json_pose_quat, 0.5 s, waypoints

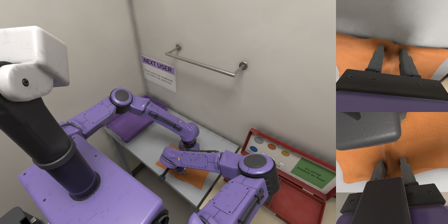R 396 -11 817, 30 2 -95, 5 -100 0, 37. L 489 -8 814, 0 0 -100, 5 -100 0, 36. Base. Camera 34 -278 1638, 56 48 -68, 60 -80 -7
{"right": {"position": [0.396, -0.011, 0.817], "rotation": [0.004, -0.988, -0.025, -0.151], "gripper": 0.037}, "left": {"position": [0.489, -0.008, 0.814], "rotation": [0.001, 1.000, 0.023, 0.002], "gripper": 0.036}, "base": [0.000, 0.000, 0.000]}

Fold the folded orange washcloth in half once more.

{"right": {"position": [0.397, -0.018, 0.812], "rotation": [0.001, -0.989, -0.025, -0.149], "gripper": 0.009}, "left": {"position": [0.490, -0.013, 0.810], "rotation": [-0.002, 1.000, 0.023, -0.002], "gripper": 0.010}}
